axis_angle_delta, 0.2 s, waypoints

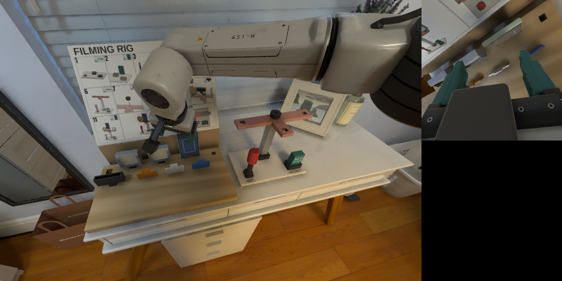R 869 322 937, 43 13 -90, -8 -98 -18, 80. Base. Head 4 44. Camera 524 201 1254, 71 5 -70, 7 -100 0

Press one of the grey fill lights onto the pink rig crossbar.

position: -1.4 5.9 -4.0; rotation: -0.34 -0.49 0.80 17.0; gripper: 8.3
base: 0.0 0.0 0.0
head: 0.8 0.4
